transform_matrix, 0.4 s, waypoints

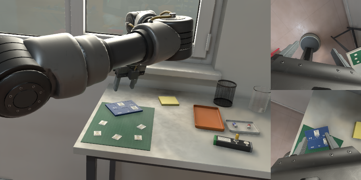R 416 -751 92, 38 -7 -92, -18 -98 0, 60. L 455 -48 306, 0 0 -100, 0 -100 0, 110. Camera -368 -147 497, 70 -59 -39, -62 -78 7
right matrix: 0.907 -0.179 0.381 0.416 -0.165 -0.984 -0.068 -0.751 0.387 -0.001 -0.922 0.092; gripper: 0.060
left matrix: 1.000 0.000 -0.001 0.455 0.000 -1.000 0.001 -0.048 -0.001 -0.001 -1.000 0.306; gripper: 0.110

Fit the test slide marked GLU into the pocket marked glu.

done
